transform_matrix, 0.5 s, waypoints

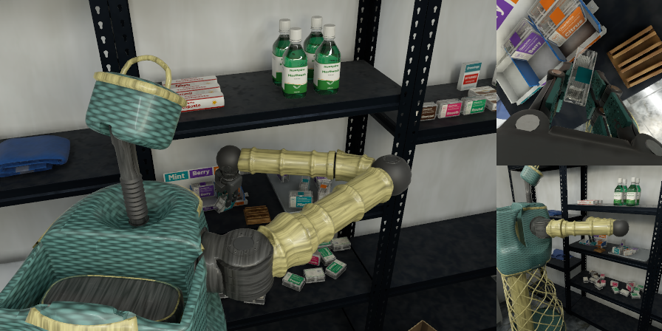R 625 -76 97, 40 16 -90, -51 -79 -36, 32. Base. Camera -702 -350 1046, 85 12 -52, 13 -99 -3
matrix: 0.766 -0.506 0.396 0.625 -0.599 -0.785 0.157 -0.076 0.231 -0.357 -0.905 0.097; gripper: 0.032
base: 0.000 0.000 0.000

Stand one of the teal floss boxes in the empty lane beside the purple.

matrix: 0.388 -0.921 0.038 0.634 -0.920 -0.390 -0.033 -0.056 0.045 -0.022 -0.999 0.099; gripper: 0.028
